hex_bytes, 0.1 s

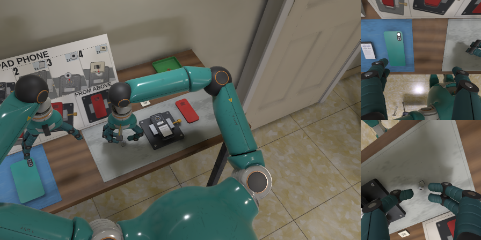R -96 969 620, 0 100 -1, -100 0 -4, 26, tips 0 -22 130, 12 21 131, -12 21 131. L -282 843 511, 0 100 0, 91 0 43, 126, tips 0 75 145, 12 -74 147, -12 -74 147. Base. Camera 1001, 8 80 59, 99 -10 0

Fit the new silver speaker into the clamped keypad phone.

811831814800800800CB6800800800800800800800800800800800800800800800000800800800800800800800800800800800800
